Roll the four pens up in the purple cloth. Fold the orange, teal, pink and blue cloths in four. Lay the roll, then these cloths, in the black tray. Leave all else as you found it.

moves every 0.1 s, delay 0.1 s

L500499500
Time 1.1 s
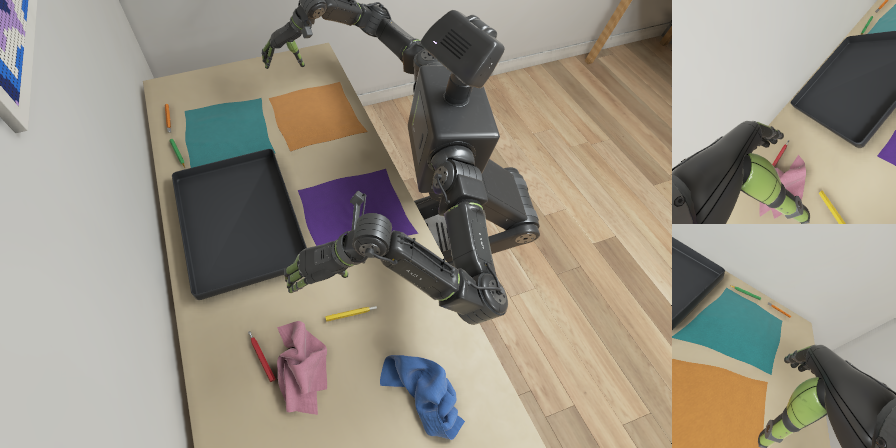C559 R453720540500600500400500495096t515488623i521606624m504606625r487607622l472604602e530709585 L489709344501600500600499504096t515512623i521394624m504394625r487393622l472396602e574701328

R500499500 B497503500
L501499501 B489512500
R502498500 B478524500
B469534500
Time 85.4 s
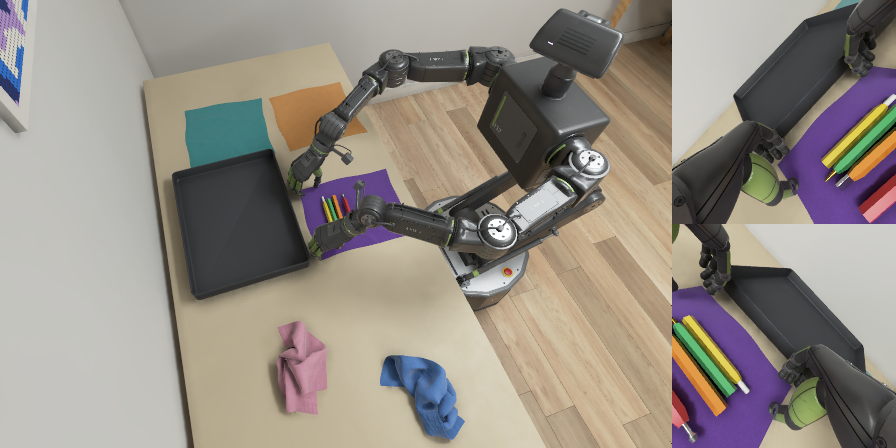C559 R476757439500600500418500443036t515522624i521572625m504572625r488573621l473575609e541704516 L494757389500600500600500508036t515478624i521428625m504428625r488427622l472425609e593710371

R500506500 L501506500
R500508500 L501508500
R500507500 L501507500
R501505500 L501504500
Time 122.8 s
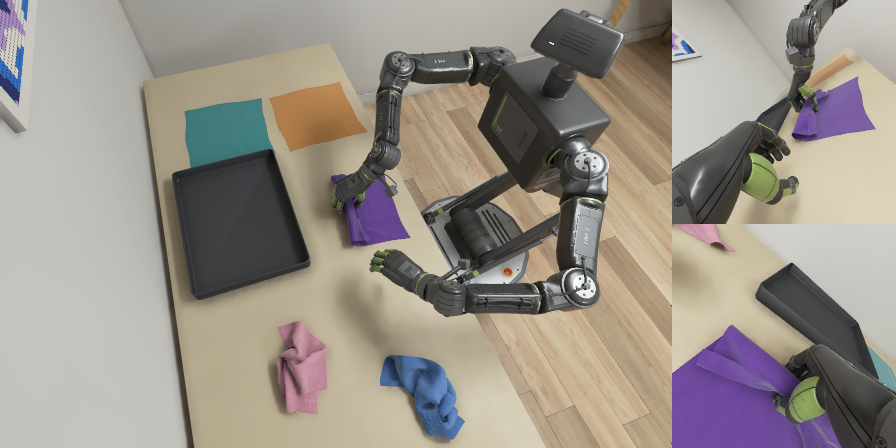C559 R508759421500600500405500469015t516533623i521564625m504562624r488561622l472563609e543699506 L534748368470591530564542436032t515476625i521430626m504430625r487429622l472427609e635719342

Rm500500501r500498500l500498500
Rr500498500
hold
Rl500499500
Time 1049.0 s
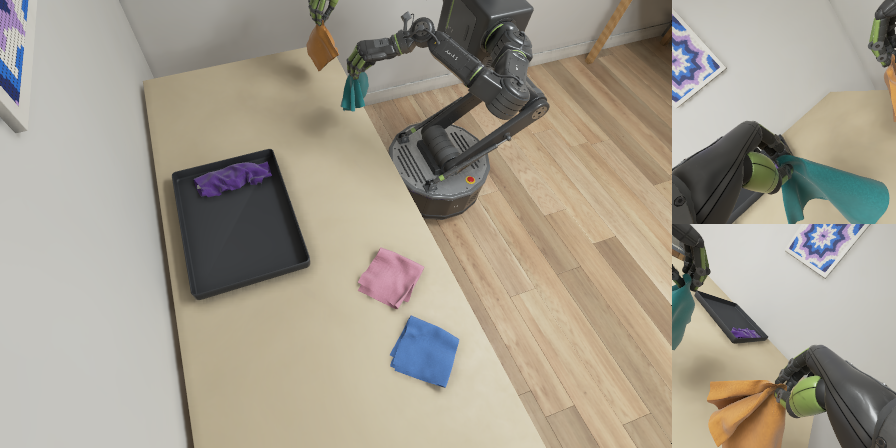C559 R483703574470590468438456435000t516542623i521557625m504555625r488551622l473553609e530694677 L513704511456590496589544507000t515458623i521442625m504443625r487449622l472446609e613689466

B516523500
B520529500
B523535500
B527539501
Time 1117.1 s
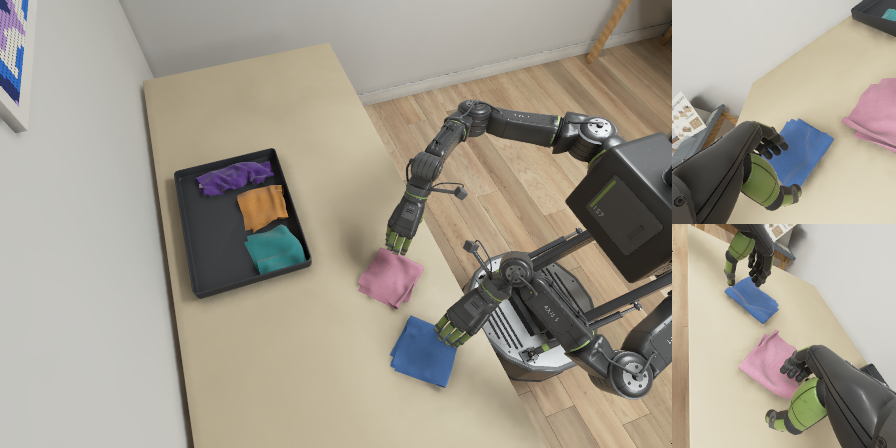C559 R546746386500600499457500410057t515511624i521582625m504583625r488583622l474581611e597712471 L569745329494600495576508564053t515487624i521419625m504419625r487419622l473416609e647719296

R500507497502500499500l499504498 L495509505502487497500
R500508497l499504498 L496509504503488497500t500501500i500499500m500499500e490495514
R500508496502500500500l499504498 L497510504504489498500e492489509
R500508496l499504498 L497509503503489498500e493492510
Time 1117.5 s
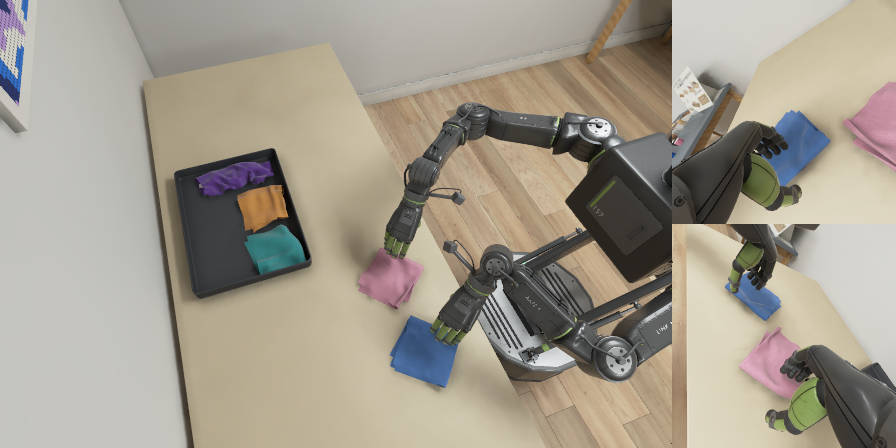C559 R546749385501600502457502410057t515511624i521582625m504583625r488583622l474582611e596713469 L567749332500600499563501578054t515488624i521418625m504418625r487418622l473416609e642719303

R500508496502500499500l499503498 L496510503503490498500e493499513
R500509497l499503498 L497510503503492498500
R500506497l499503498 L498508502503493499500
R500503498501500500500l499504498 L499504501502495500500
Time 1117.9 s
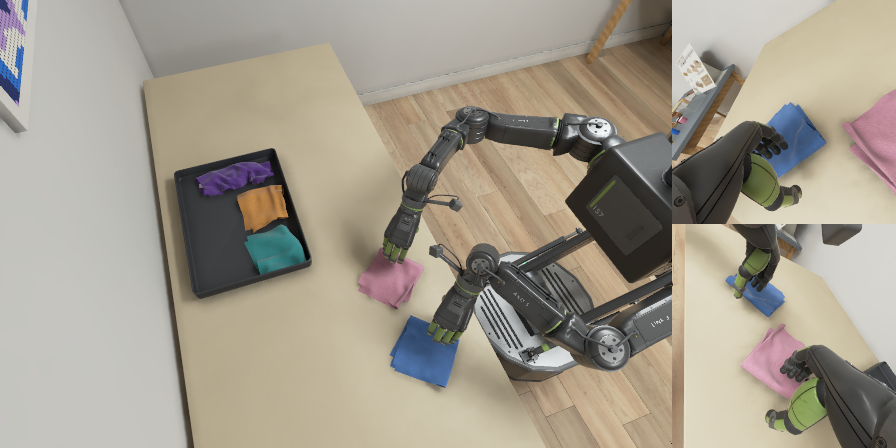C559 R545754383503600504457505410057t515511624i521582625m504583625r488583622l474581611e596714466 L565754333502600503551496586055t515488624i521418625m504418625r487418622l473416609e639717308

Rl498504498 L501501500
Rl498504498 L502499499500500500500
Rl499503498
Rl499503498 L501499500
R501499500l499503498
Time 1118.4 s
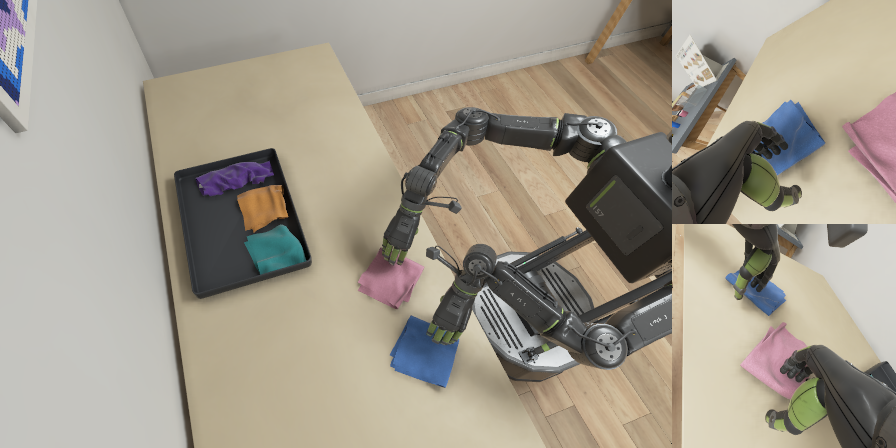C559 R545754383503600505457506410057t515511624i521582625m504583625r488583622l474581611e596714465 L565755334502600505549495587055t515488624i521418625m504418625r487418622l473416609e638718309

R501500500l499504498 L501500500
R501502500l499504498 L501502499
R501503499l499504498 L501503499
R502504499l499504498 L501504499
R502504500l499503498 L501504500
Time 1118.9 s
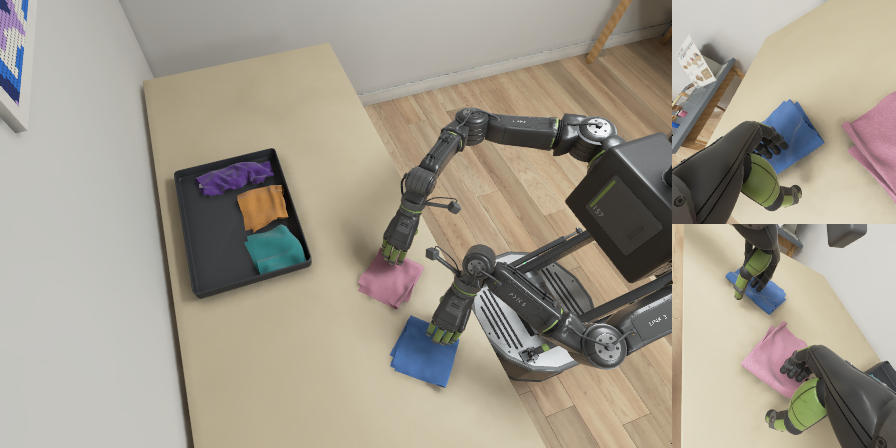C559 R545755383503600505457506410057t515511624i521582625m504583625r488583622l474582611e596715465 L565756334502600504549495587055t515488624i521418625m504418625r487418622l473416609e639719309

R501504500l499503498 L502504500
R501504500l499503498 L502504500
R502503500l499504498 L501504499
R502502500l499504498 L501503499
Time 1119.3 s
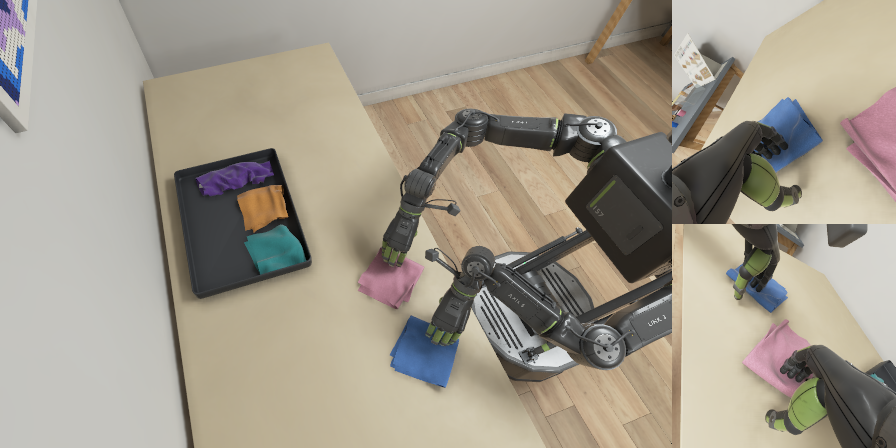C559 R545758383503600505457506410057t515511624i521582625m504583625r488583622l474581611e596716466 L565758334502600504549495587055t515488624i521418625m504418625r487418622l473416609e639720309

R501501500l499504498 L501502500
Rl499503498
Rl499503498
Rl499503498
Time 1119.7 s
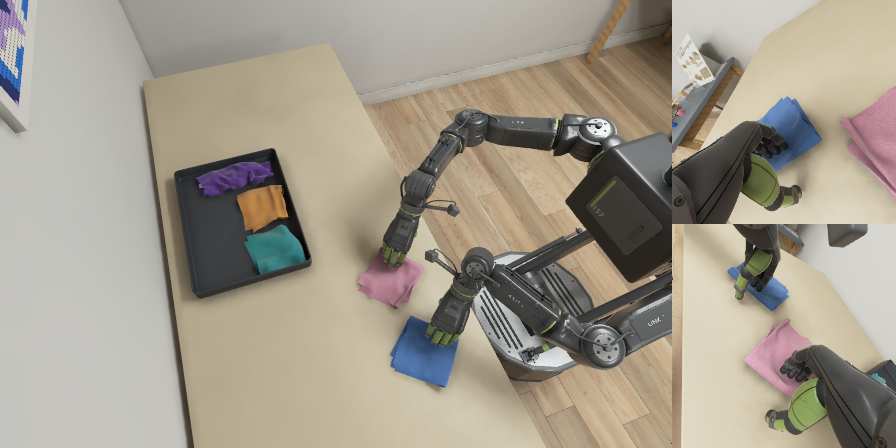C559 R545759383503600505457506410056t515511624i521582625m504582625r488583622l474582611e596716466 L565759334502600504549496587055t514488624i521418625m504418625r487418622l473416609e639721310

R501499499m500499500l499504498 Li499499500
Rl499504498
Rl499504498
Rl499504498
R501500500l499503498 L502500500m501499501
R502500500500501500500l499503498 L503500499
R505500501500503500500l499503498 L506501499501502500500i500499500
R507500503500505500500l499504498 L509501498500505500500
R509500503500506500500l499504498 L511501497500506500500
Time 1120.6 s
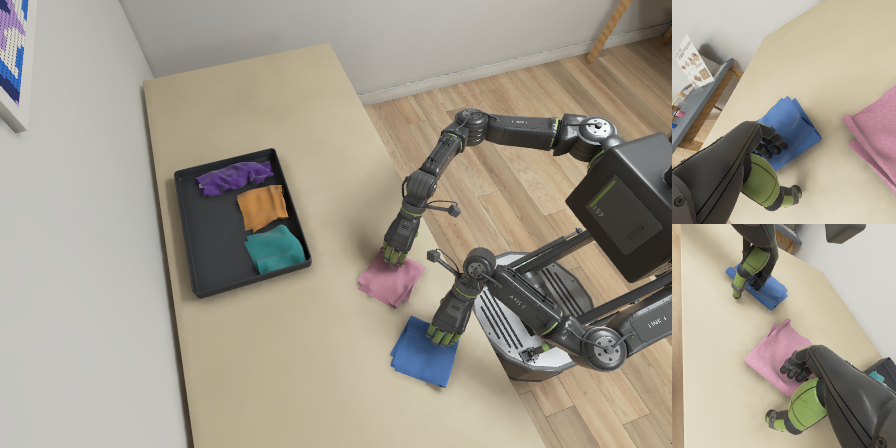C559 R546759384503600505455505411056t515511624i521582625m504582625r488583622l474581611e596716467 L566759334502600504551496586056t515488624i521417625m505418625r487418622l473416609e639721308

R509500503500507501500l499504498 L511501497501506500500m499499500
R509500503500507500500l499504498 L511500497501507499500
R509500503500507500500l499503498 L512501498500507499500i501500500
R509500503500507500500l499503498 L512501498500507500500
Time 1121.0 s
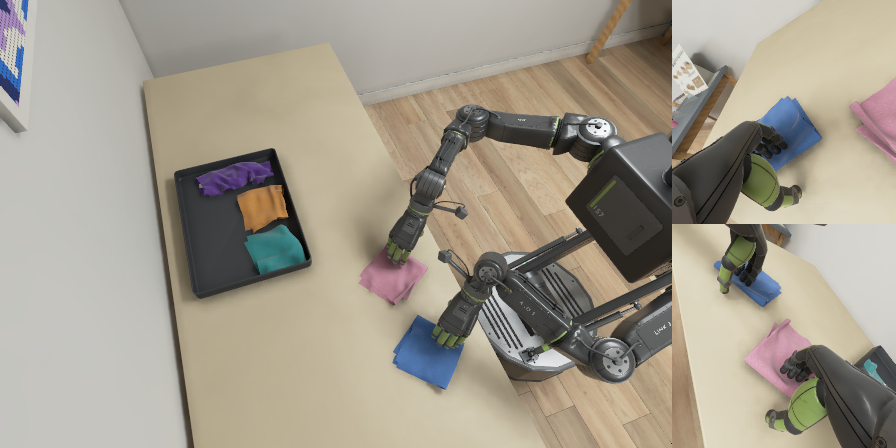C559 R549759385503600504446504416056t515511624i521582625m504582625r488583622l474582611e598716471 L570759333502600504559496581056t515488624i521417625m504417625r487418622l473416609e643722303

R509500503500507500500l499503498 L512500497500507500500
R509500503500507500500l499504498 L511500497500506500500
R509499504500508500500i500501500m499500500l499504498 L511500497500506500500m499501500
R509499504501508500500l499504498 L511500497501507500500
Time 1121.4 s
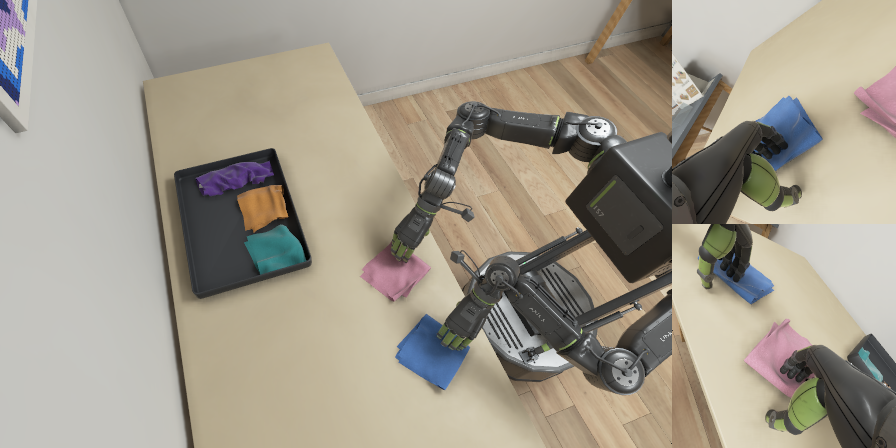C559 R553759386502600503437504423056t515511624i521582625m504582625r488583622l474581611e599717474 L575759332502600503567497574056t515488624i521417625m504417625r487418622l473416609e646723298

R509499503501507500500l499503498 L511500498501507500500i500501500
R509499503500507500500l499503498 L511500498500506500500i500501501e508499490
R508500503500507500500m501500500l499503498 L511500498500506500500m500501501e508498490
R508499503500507500500l499504498 L510500497500507500500
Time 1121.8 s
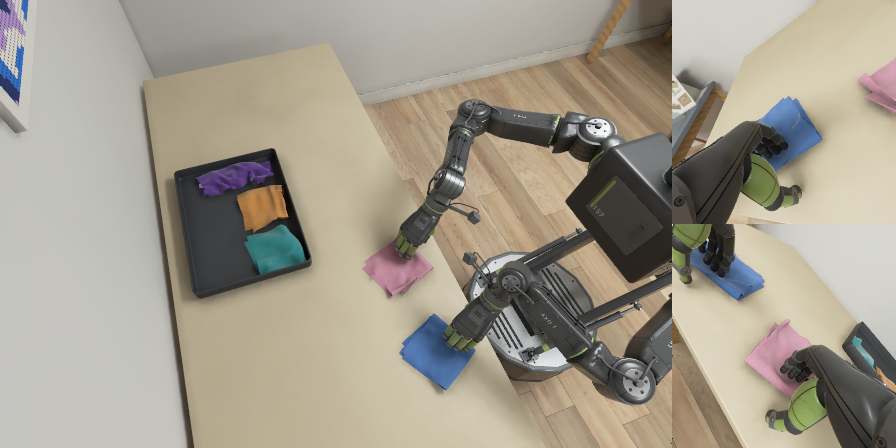C559 R556759388502600503428504430057t515511624i521583625m503583625r488583622l474581611e600716476 L579759331502600502574497567056t515488624i521418626m503418625r487418622l473416609e650724293

R509499503500507500500l499504498 L511500497500507500500i499501500
R509499503500507500500l498504498 L511500498500507500500
R509499503500507500500m500499500l499504498 L511500498500506500500
R509500503500507500500l499503498 L511500497500506500500
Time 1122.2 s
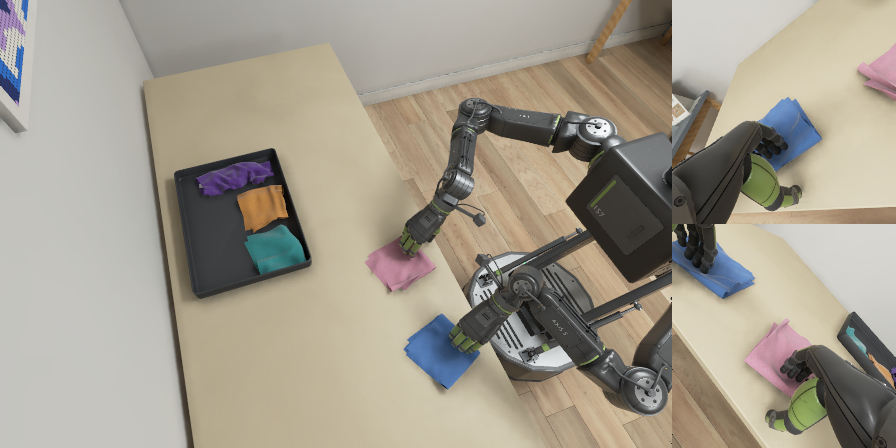C559 R560759390503600502421503439057t515511624i521583625m504583625r488583622l474582611e601717478 L584759329502600502581498558055t515488624i521418626m504418626r487418622l473416609e655724287

R509500503500507500500l499503498 L511500497500507500500i500500499m501500500
R509499503500508500500l499503498 L510500497500507500500
R509499503500507500500l499504498 L510500498500506499500
R508499503500507500500l499504498e500497501 L511500498500506500500
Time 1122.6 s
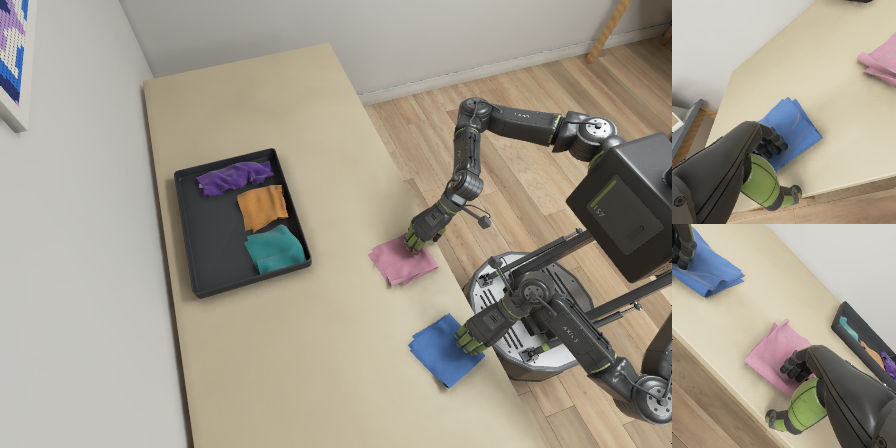C559 R564759391502600501414503449057t515511624i521583625m504583625r488583622l474581611e601717479 L588759328502600501587498550055t515488624i521418625m505418626r487418622l473416609e659724284

R508499504500507500500l499504498 L511500498500507500500m500500499
R508499504500507501500m500499500l499504498 L511499497500507500500m499500499
R509500504500508500500l499503498 L510499498500506500500
R509499503500507500500l499503498 L510499498500506500500m499500500
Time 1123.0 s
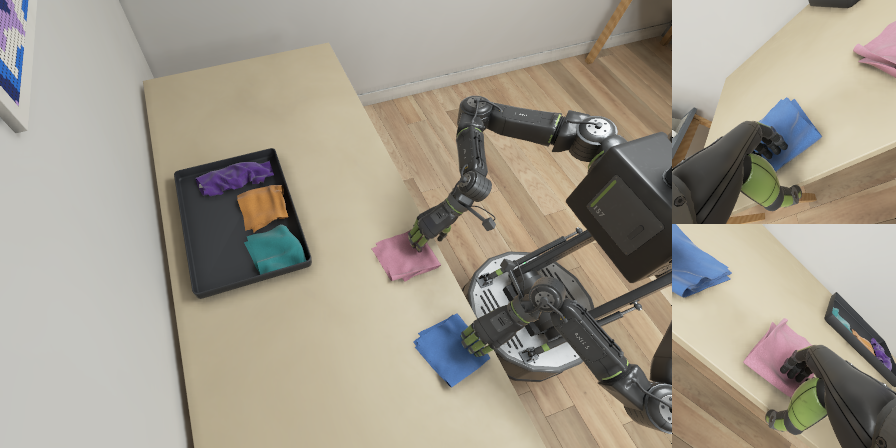C559 R567759392502600501410502457057t515511624i521583625m504582625r488583622l474582611e601716480 L592760327502600501591498542055t515488624i521418625m504418625r487418622l473416609e663724281

R508499503500506500500l499503498 L509499498500506500500
R507499502500505500500l499504498 L508499498500505500500
R505499502500504500500l499504498 L506499499500504500500i501500501
Rl499504498 Lm500501501
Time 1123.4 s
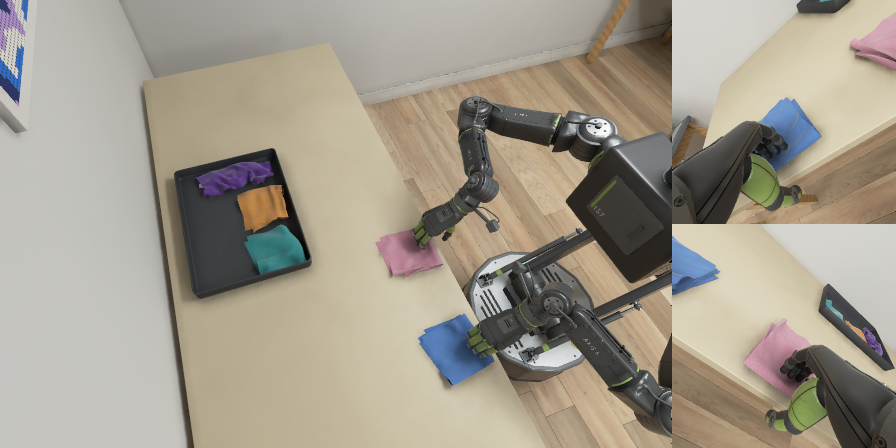C559 R570759394502600500406502466057t515511624i521583625m504582625r488583622l474582611e601717480 L595760327502600500594498534055t515488624i521418625m504418625r487418622l473416609e668724277

Rl499503498
Rl499503498
Rl499503498 Li500500499
Rl499504498
Rl499504498 Lm501500499
R500500500l499504498
Rl499504498
